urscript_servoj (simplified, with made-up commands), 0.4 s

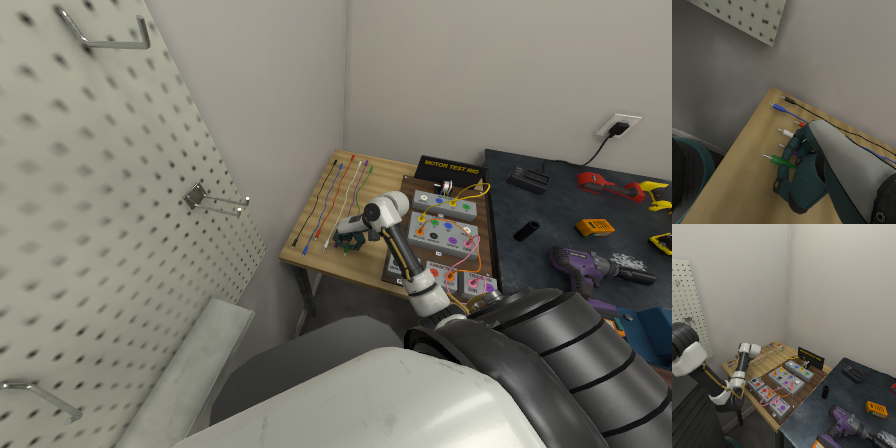R joints 3 18 112 49 -91 -29, 392 -202 29, -18 12 -98, 68 73 -4, 0, tips 17 35 106, 19 55 108, 7 45 63, -10 42 56, -22 42 51. Torso joints 422. Base. Head -22 53. Camera 62 -31 666, 55 -22 -81, -37 -93 0
servoj([0.0606, 0.3119, 1.9522, 0.8566, -1.5906, -0.4998])
rq_move(255)
set_thumb([0.017, 0.035, 0.106])
set_index([0.019, 0.055, 0.108])
set_middle([0.007, 0.045, 0.063])
set_ring([-0.010, 0.042, 0.056])
set_little([-0.022, 0.042, 0.051])
set_torso([0.422])
set_base([0.000, 0.000, 0.0000])
set_head([-0.3817, 0.9314])

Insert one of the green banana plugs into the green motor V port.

servoj([0.0725, 0.4927, 2.1121, 0.7409, -1.6023, -0.2977])
rq_move(254)
set_thumb([0.019, 0.043, 0.102])
set_index([0.020, 0.047, 0.104])
set_ring([-0.010, 0.043, 0.056])
set_little([-0.022, 0.042, 0.050])
set_base([0.000, 0.000, 0.0002])
